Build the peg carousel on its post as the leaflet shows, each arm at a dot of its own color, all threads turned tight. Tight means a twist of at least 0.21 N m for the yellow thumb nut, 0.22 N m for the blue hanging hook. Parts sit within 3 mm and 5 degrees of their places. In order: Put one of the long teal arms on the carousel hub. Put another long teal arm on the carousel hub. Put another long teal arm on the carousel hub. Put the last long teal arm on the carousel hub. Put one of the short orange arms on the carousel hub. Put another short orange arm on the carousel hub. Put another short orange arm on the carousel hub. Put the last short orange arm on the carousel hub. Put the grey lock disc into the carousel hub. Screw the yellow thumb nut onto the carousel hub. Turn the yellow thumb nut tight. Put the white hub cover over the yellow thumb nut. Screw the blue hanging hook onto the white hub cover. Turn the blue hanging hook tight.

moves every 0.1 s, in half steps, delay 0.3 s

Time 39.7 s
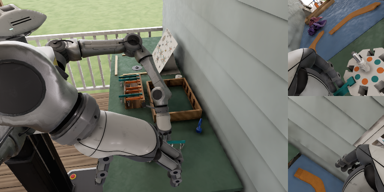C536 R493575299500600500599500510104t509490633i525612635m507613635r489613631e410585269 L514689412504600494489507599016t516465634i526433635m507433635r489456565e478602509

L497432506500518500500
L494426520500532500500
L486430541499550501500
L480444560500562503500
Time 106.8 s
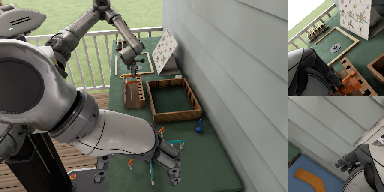C536 R493575299500600500599500510104t509490633i525612635m507613635r489613631e410585269 L476662531501600507499507400001t517460634i526442636m507442635r489454560e434563556

L501500378499522501500t501485495e582504406
L501500378499522501500t501485495e577508401
L504500376497520500500t501485495e570508396
L505500377497520500500t501485495
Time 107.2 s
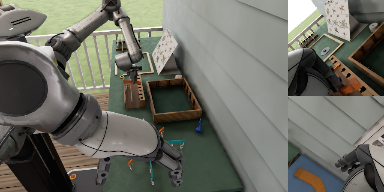C536 R493575299499600500599501510104t509490633i525612635m507613635r489613631e410585269 L478659504501600508483508402001t517460634i526442636m507442635r489454560e453561540

L504500378499522501500t501485495
L504500378497522500500t501485495
L504500378497522500500t501485495i498509496
L504500378497522500500t501485495
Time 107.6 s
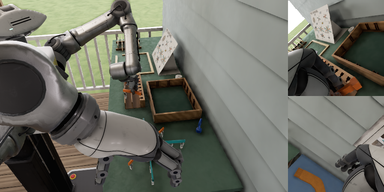C536 R493575299500600500599500510104t509490633i525612635m507613635r489613631e410585269 L479659473502600508466508406001t517460634i526442636m507442635r489454560e471563511

L503502377499522499500t501485495
L504510378499522499500t501485495e512514387
L504522384497520500500t501485495
L502548408497516500500t501485495
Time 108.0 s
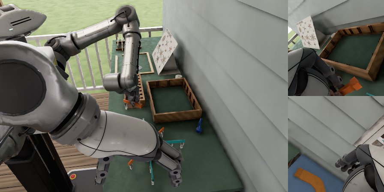C536 R493575299500600500599500510104t509490633i525612635m507613635r489613631e410584269 L480659450503600507452508412001t517460634i526443636m507442635r489454560e476565493

L501578439497512500500t501485495
L501582472t501485495
L499566493t501485495
L499548501t501485495
